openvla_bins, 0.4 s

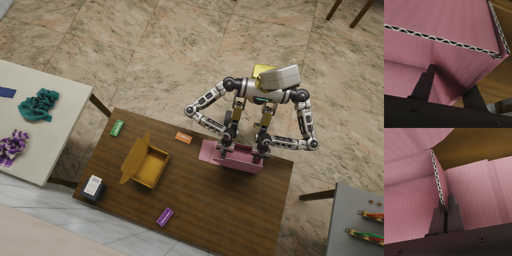R 210 190 1651, -8 74 67, -96 -23 14, 2. L 429 224 1604, -6 75 66, 97 19 -13, 40. Base. Camera 2440, -6 -33 -94

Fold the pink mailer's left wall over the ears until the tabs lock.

128 128 128 128 128 128 0 147 135 134 127 127 128 43 128 128 128
